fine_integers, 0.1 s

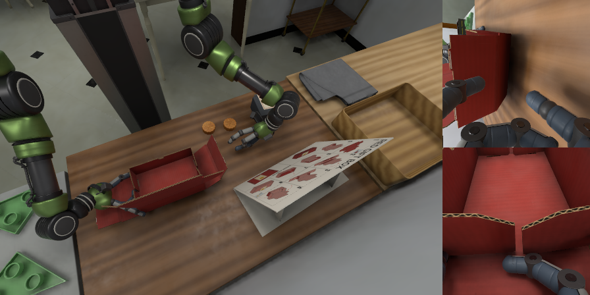R 403 -112 16, 7 82 -57, 100 -6 4, 106, tips 0 -81 143, 12 90 140, -12 -7 131. L 410 288 68, -4 -88 -47, 2 47 -88, 11, tips 0 19 146, 12 -41 147, -12 22 100. Base. Camera 701 57 736, -41 23 -88, 43 90 3
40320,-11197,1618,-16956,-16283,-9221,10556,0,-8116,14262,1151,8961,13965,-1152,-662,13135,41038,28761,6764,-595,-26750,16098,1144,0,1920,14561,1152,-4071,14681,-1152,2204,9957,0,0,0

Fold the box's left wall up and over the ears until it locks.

40564,-10958,1022,-17014,-16330,-9382,9063,0,-5374,15151,1152,7434,14809,-1152,-434,13559,41096,28760,6726,-582,-26737,16096,1160,0,1922,14517,1151,-4147,14695,-1151,2147,9789,10,0,0
